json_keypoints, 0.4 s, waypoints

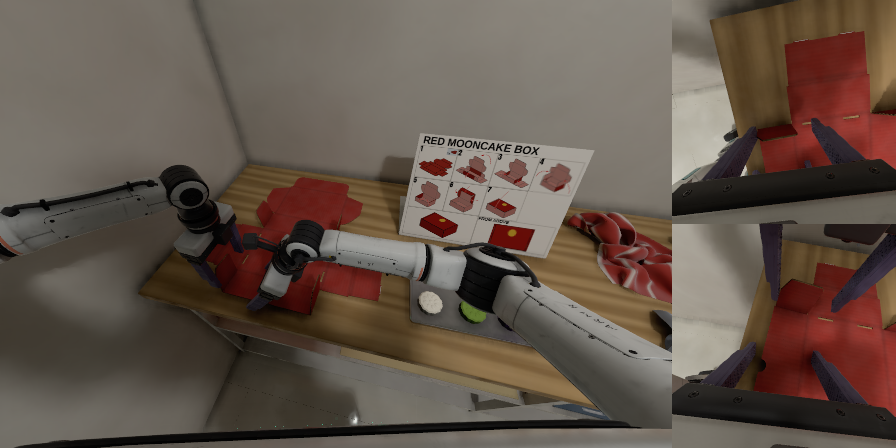R 421 180 820, 11 53 -84, 98 -22 -2, 99. L 467 271 851, 1 7 -100, 96 -28 -1, 96. Base. Head -2 48. Camera 146 -3 1356, 67 -2 -74, -3 -100 0
{"right": {"points": [408.3, 116.5, 920.7, 362.8, 193.1, 820.7, 479.0, 167.1, 818.8]}, "left": {"points": [465.6, 262.1, 970.3, 522.6, 254.8, 850.0, 410.9, 287.0, 851.2]}, "base": [0.0, 0.0, 0.000], "head": [-0.031, 0.839]}

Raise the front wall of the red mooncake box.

{"right": {"points": [408.3, 113.7, 901.9, 355.8, 187.8, 803.7, 470.3, 161.4, 793.5]}, "left": {"points": [485.4, 257.4, 984.8, 542.8, 249.9, 865.1, 432.5, 281.6, 865.2]}, "base": [-0.1, -0.1, 0.000]}
